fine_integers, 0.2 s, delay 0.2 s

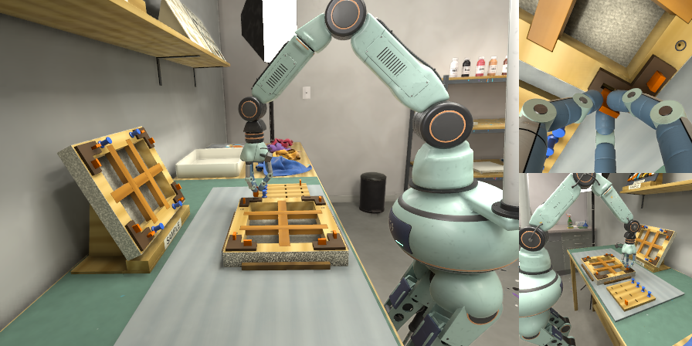R 482 -109 96, 0 0 -100, 100 0 0, 5, tips 0 -11 146, 9 5 146, -9 5 147. Base. Camera 418 848 398, 5 -97 -26, -100 -5 -4
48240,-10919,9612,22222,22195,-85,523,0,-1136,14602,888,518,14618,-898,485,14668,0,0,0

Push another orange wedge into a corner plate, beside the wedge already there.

48219,-10864,8994,21770,22108,-416,0,0,-981,14544,224,396,14312,-303,272,14382,-8,-5,-1
